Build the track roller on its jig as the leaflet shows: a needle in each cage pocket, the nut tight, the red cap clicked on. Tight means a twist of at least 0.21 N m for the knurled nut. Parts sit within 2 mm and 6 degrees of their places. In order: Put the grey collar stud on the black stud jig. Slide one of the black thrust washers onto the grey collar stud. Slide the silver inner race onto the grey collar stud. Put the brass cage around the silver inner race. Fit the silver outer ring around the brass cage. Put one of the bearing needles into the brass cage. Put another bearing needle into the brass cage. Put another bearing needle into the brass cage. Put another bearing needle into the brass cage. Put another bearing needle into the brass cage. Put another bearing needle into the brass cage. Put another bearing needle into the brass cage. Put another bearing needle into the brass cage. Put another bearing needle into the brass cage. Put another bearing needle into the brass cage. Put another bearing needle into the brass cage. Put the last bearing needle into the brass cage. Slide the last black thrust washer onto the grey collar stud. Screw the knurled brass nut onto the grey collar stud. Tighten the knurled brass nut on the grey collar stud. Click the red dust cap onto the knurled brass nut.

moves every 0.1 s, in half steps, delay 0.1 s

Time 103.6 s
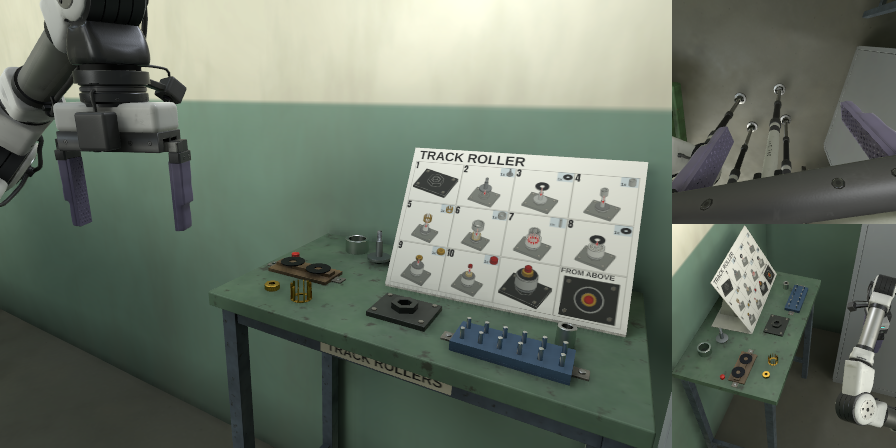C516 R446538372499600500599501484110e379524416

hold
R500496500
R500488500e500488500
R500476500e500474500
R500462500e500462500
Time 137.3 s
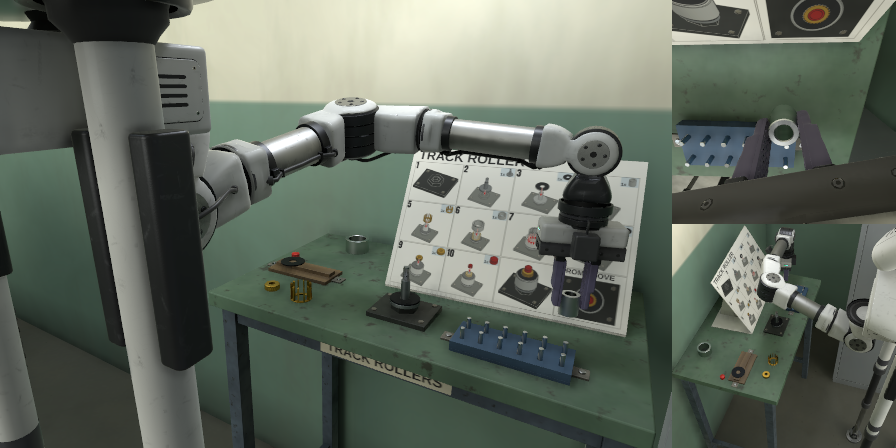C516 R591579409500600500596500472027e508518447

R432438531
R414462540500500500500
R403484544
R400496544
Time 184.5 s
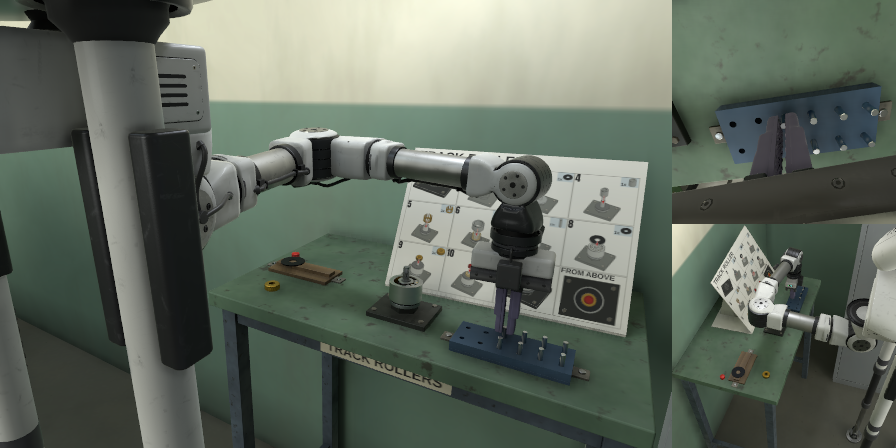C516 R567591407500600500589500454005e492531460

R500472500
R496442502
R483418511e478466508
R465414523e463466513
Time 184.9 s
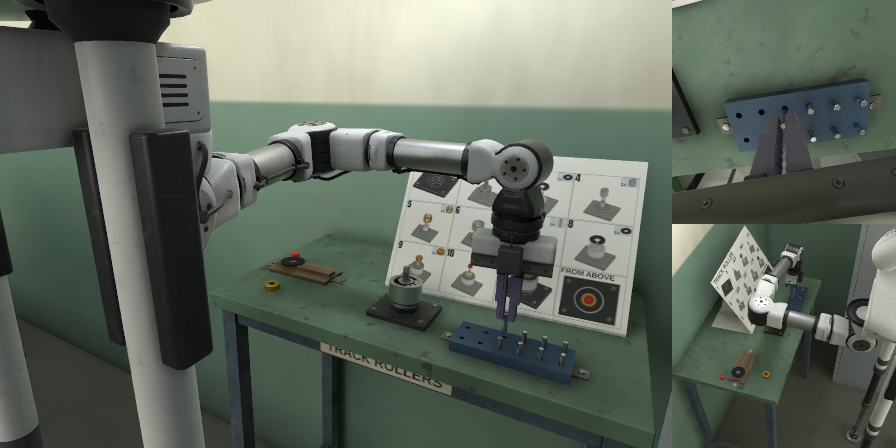C516 R567584408500600500589500454005e492528460

R441430539
R419456552
R404480561
R402494561
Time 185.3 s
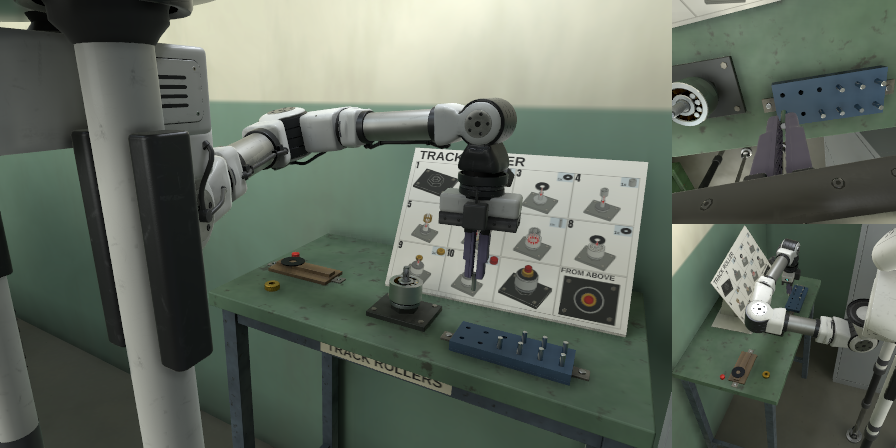C516 R554571416500600500589500454006e479522464

R404504561
R410510557
R431518544
R456524528
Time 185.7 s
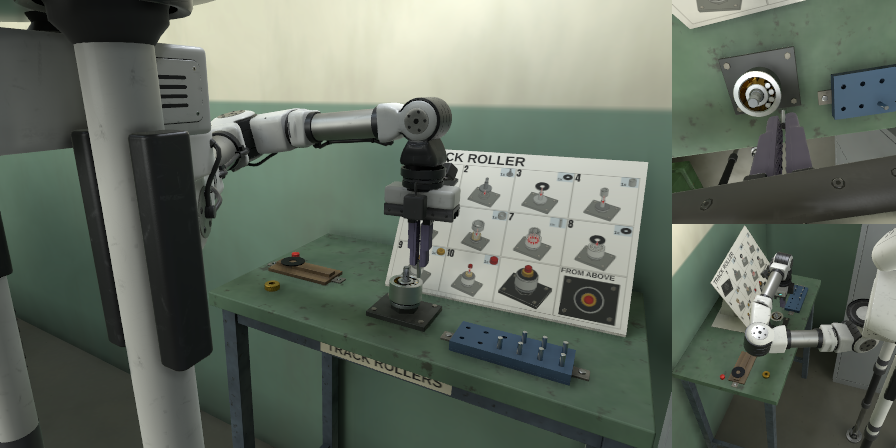C516 R535572429500600500589500454006e456524469

R480520512
R493508505
hold
hold
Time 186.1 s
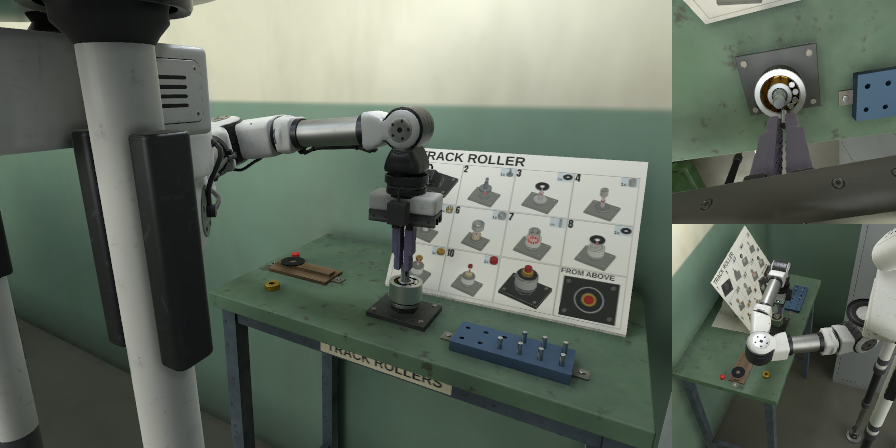C516 R531575431500600500589500454006e448526470

hold
R500506500
R500510500
R500512500
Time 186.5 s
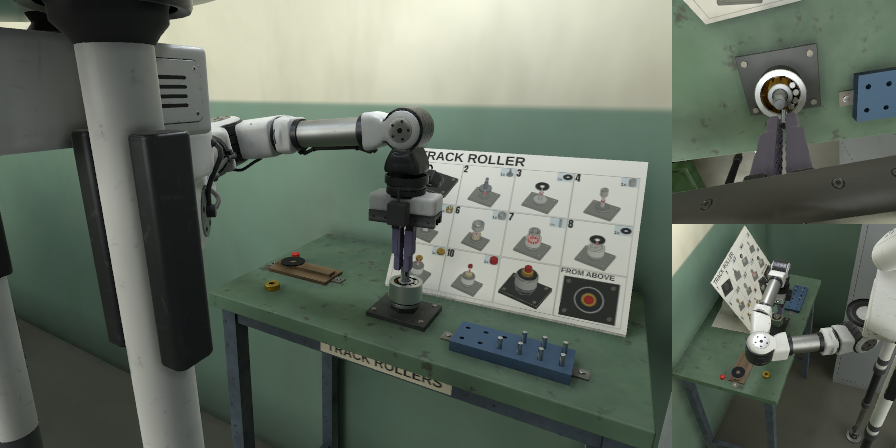C516 R531576431500600500589500454006e448526470

R500512500
R500512500
R500512500
R500512500
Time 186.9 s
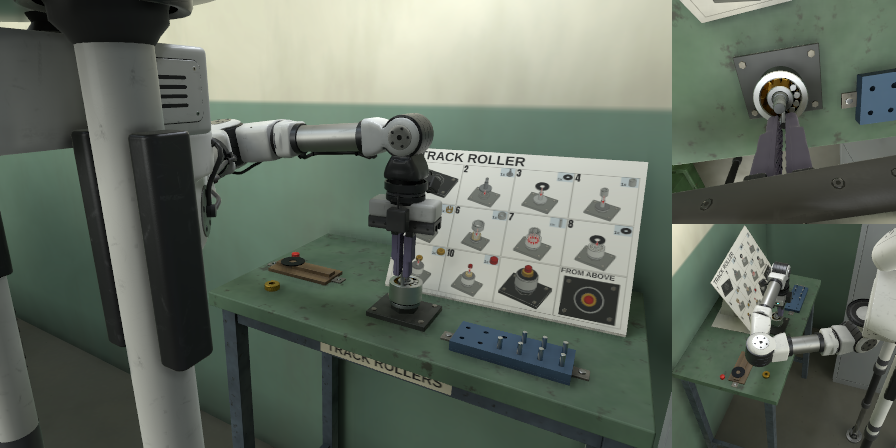C516 R531578431500600500589500454006e448528470

R500512500
R500512500
R500512500
R500510500
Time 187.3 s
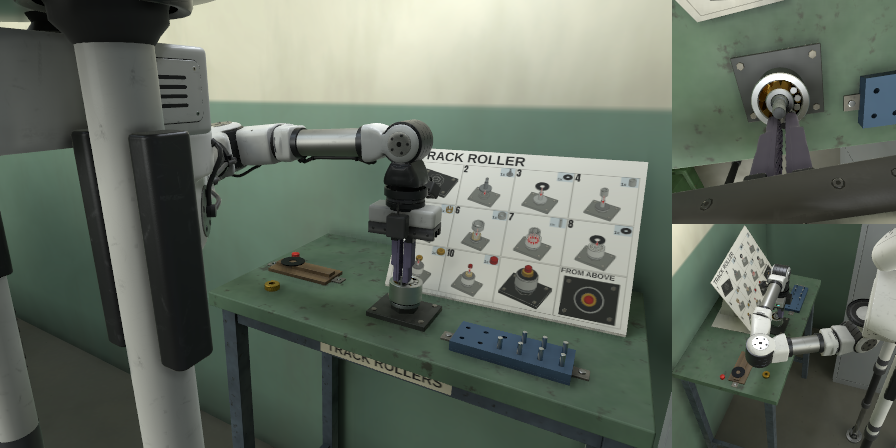C516 R531581431500600500589500454006e448529470

hold
R500502500500500500510
hold
hold
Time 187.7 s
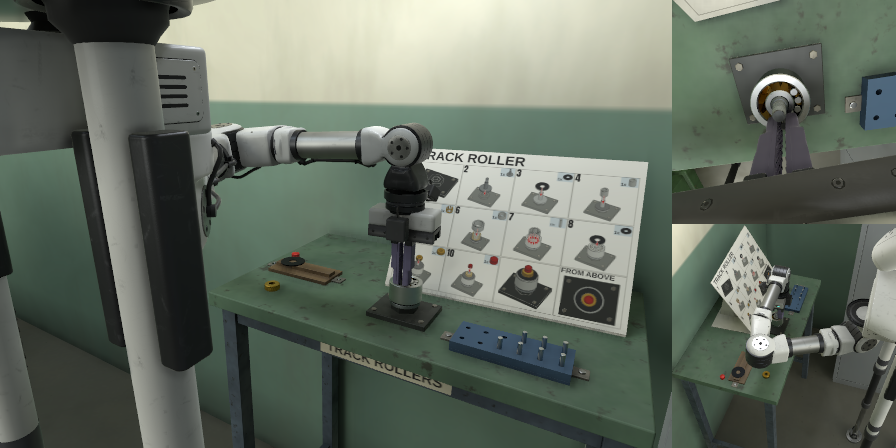C516 R531582431500600500589500454006e448530470

hold
hold
hold
hold
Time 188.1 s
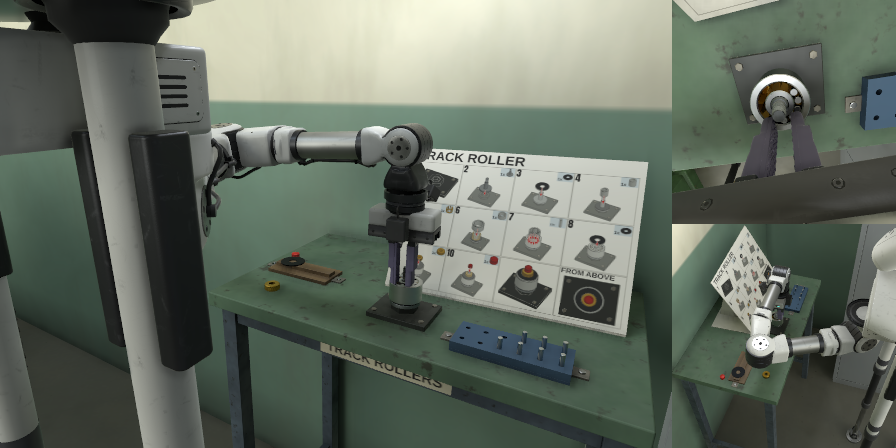C516 R531582431500600500589500454016e448530470

hold
R500480500
R504462495500504500500
R520456483500510500500
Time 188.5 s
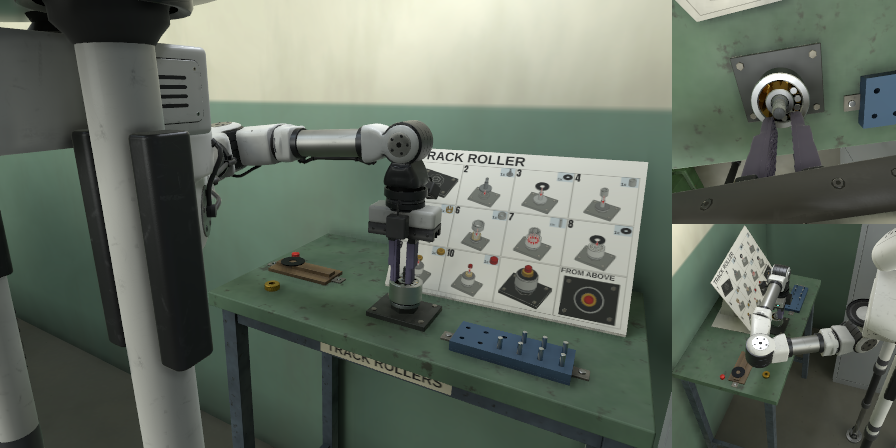C516 R531580431500600500589500454016e448529470

R537466466500518500500
R555478447500524500500
R568488435500526500500
R575494427500528500500
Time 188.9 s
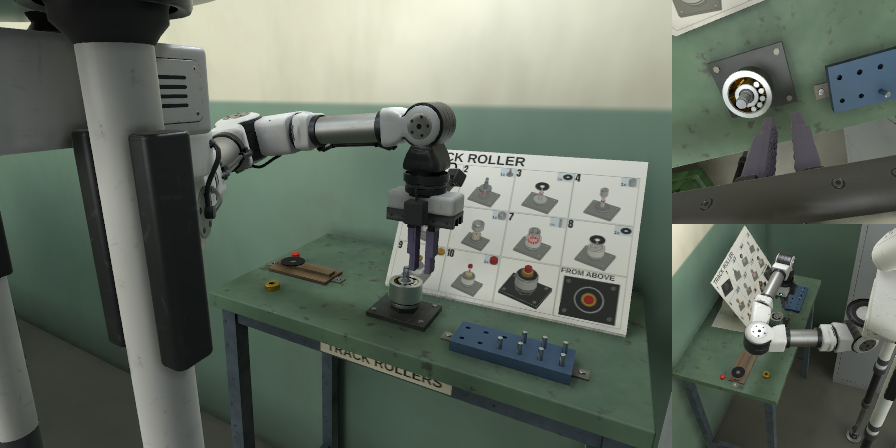C516 R537574425500600500583500444016e458525469

R575500427500530500500e606500477
R573508428500532500500e603506471
R571520432500530500500e594512469
R560538441501528498500e576518472
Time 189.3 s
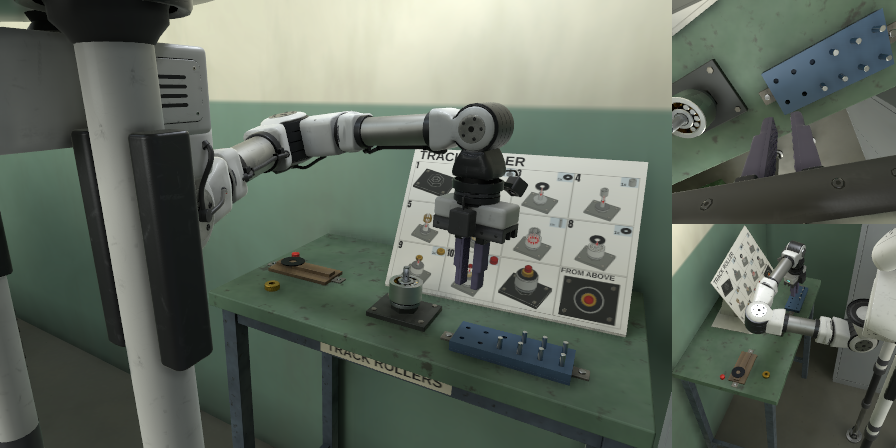C516 R554574408499600500567501426016e480524464

R546554455500524497500e555530478
R528558474498518499500
R511552491500512500500
R501530498
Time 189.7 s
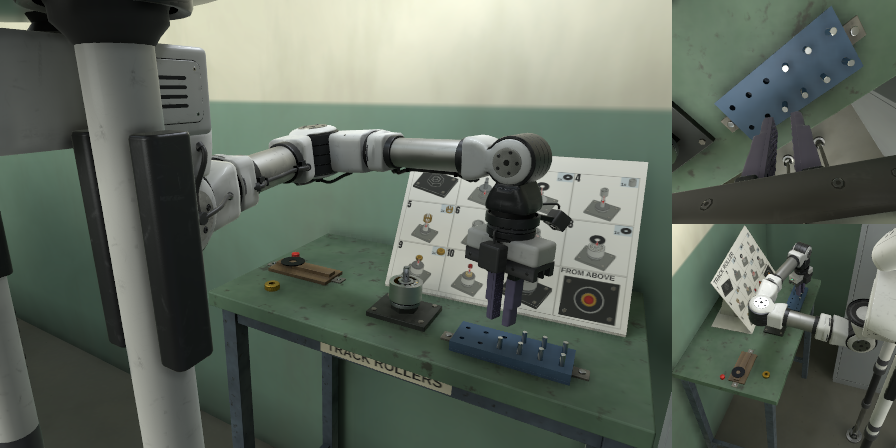C516 R562584400499600500555500417016e493529459

R500512500
hold
hold
R500508500
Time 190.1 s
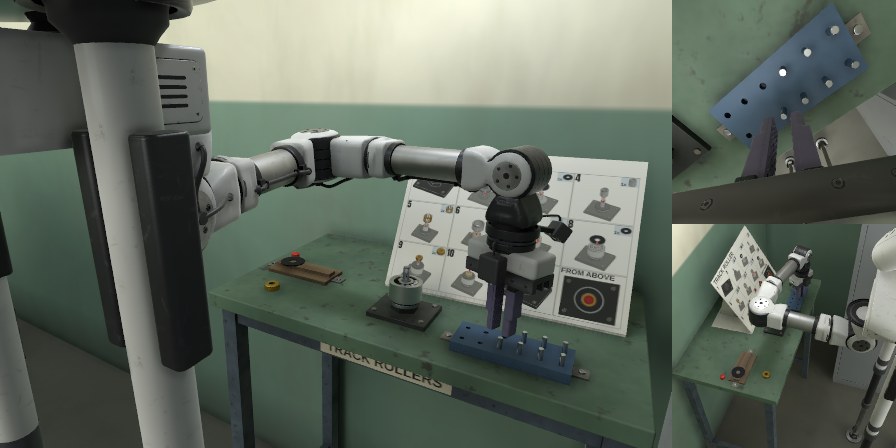C516 R562587400500600500554500416016e493531459

R500518500
R500524500
R500520500
R500512500
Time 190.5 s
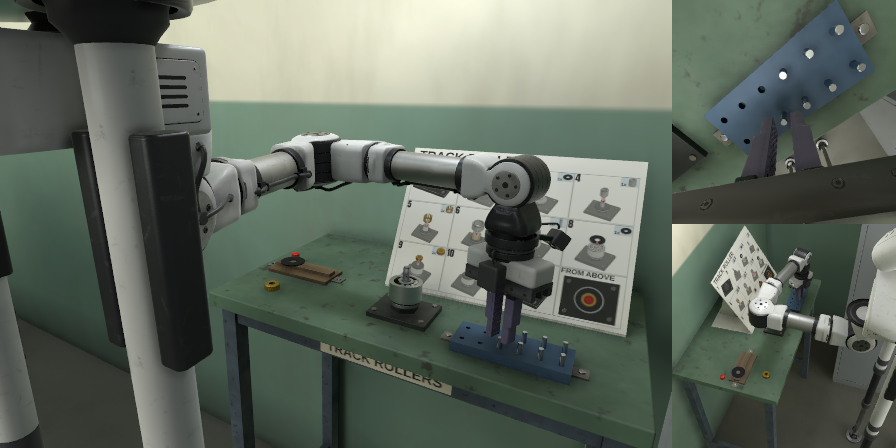C516 R562591400500600500554501416016e493532459

hold
hold
R500500500500500500484
hold
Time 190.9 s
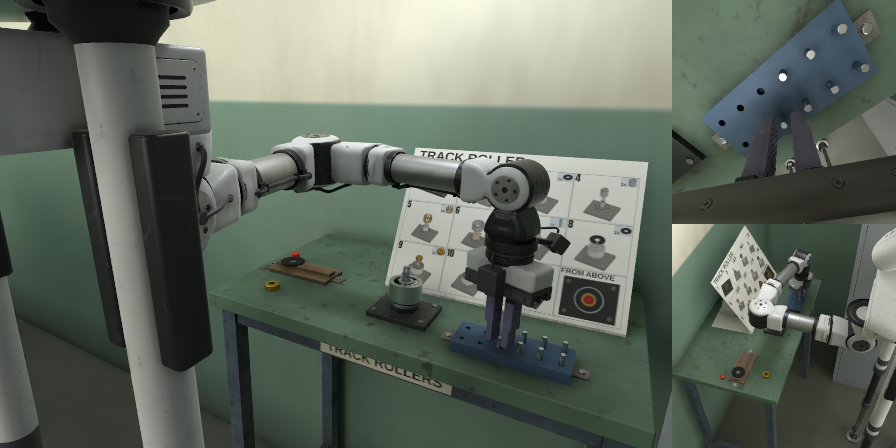C516 R562592400500600500554500416016e493533459

hold
hold
hold
hold
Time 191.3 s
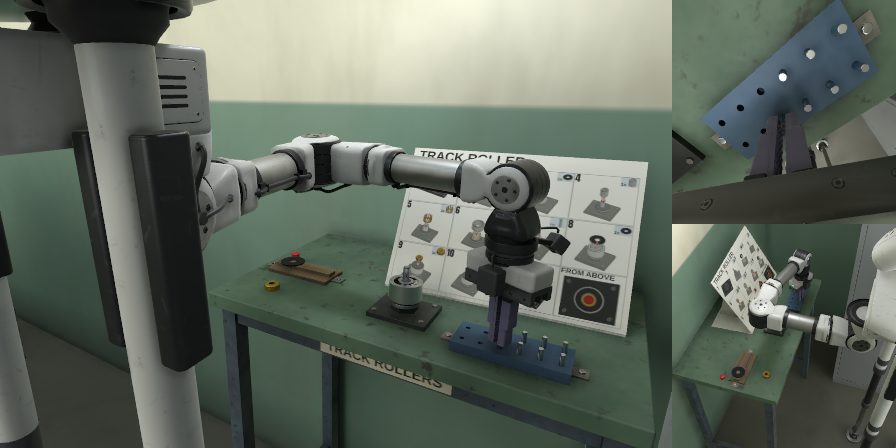C516 R562592400500600500554500416005e493533459

hold
hold
R500476500
R499450502
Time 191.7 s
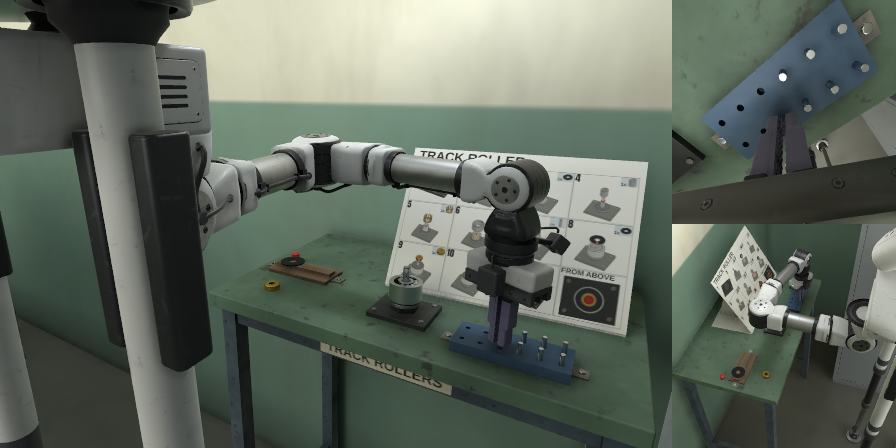C516 R562591400500600500554500416005e493533459

R489426509
R478418520
R459428539
R444448554
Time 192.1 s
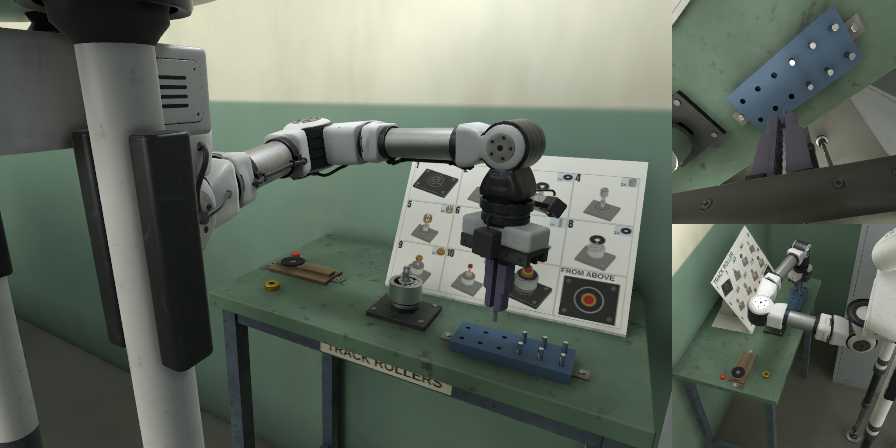C516 R559576403500600500554500416005e490526460

R432472568
R427488572
R424498572
R425500570e398520521
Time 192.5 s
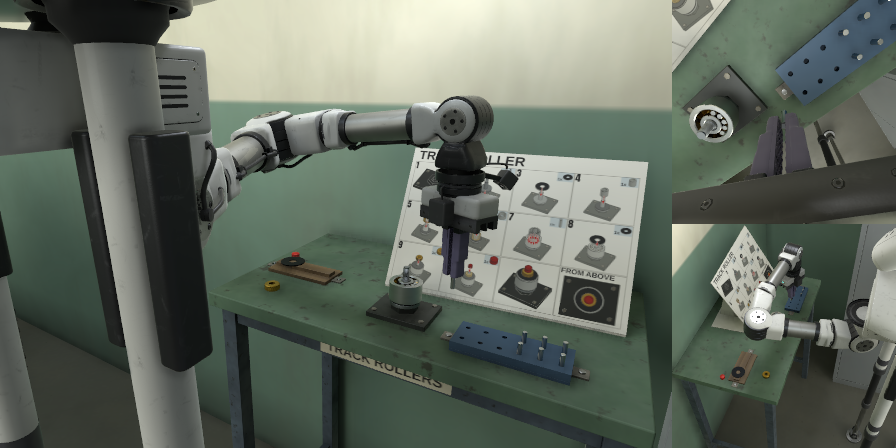C516 R546571416500600500554500416005e473524466

R428506570
R433510564
R452518548
R470522530
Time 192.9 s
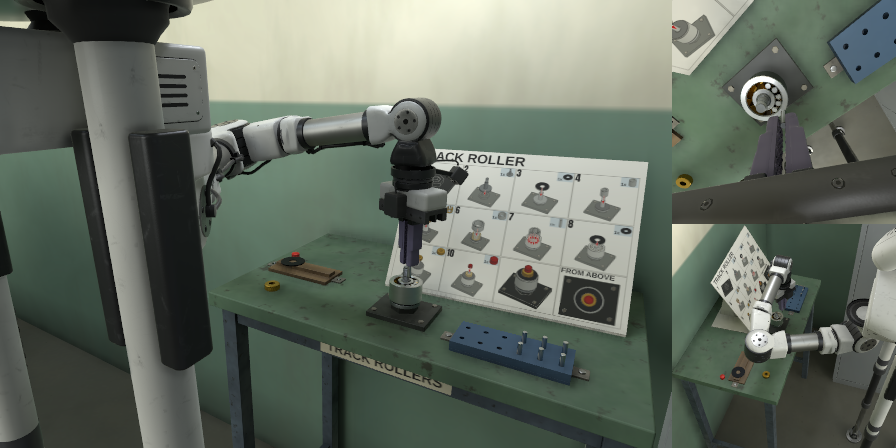C516 R531572430500600500554500416005e452528470

R487518512
hold
hold
R500500500
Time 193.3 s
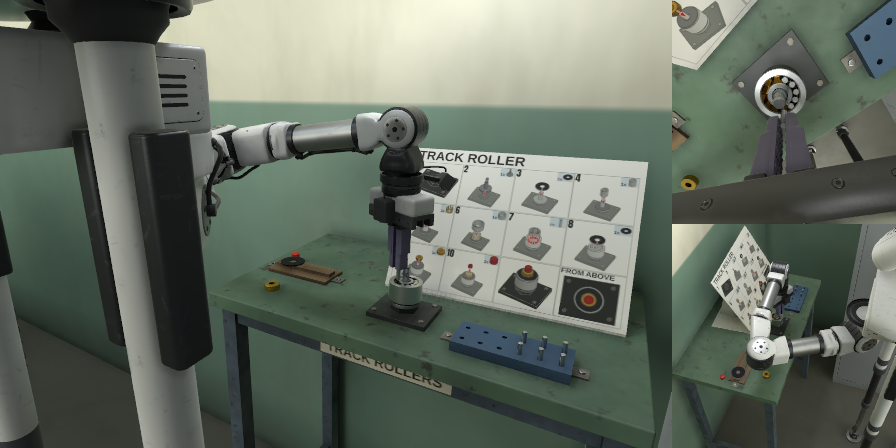C516 R529575433500600500554500416005e447530470

hold
R500506500
R500510500
R500512500
